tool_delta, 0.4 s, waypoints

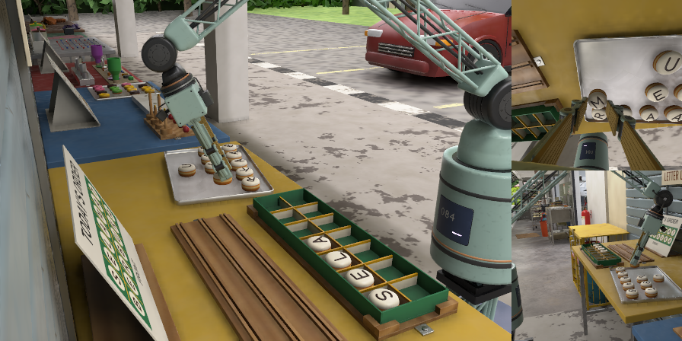R -94 462 1218, 42 91 4, -8 0 100, 48. Camera 532, 0 36 93, 100 1 0

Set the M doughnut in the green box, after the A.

R458445486504499508499
